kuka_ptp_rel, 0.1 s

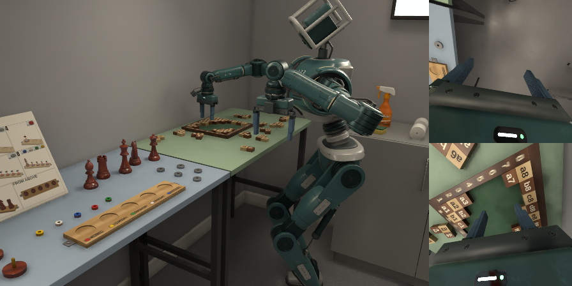R joints 90 50 -97 81 -90 84 -18, 530 -314 874, 0 -1 -100, 77 -64 1, 59. L joints 119 102 -93 125 -80 114 -95, 266 439 1013, 0 1 -100, -86 50 0, 110. Torso joints 344. Base. Camera 406 1660 1373, 4 -95 -31, -100 -5 2

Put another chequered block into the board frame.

R: PTP_REL {A1 0.65, A2 -1.06, A3 -0.51, A4 3.57, A5 0.18, A6 -0.13, A7 8.52}
R: GRIP(43.4)
L: PTP_REL {A1 0.05, A2 -0.04, A3 0.08, A4 -0.03, A5 0.08, A6 0.10, A7 0.03}
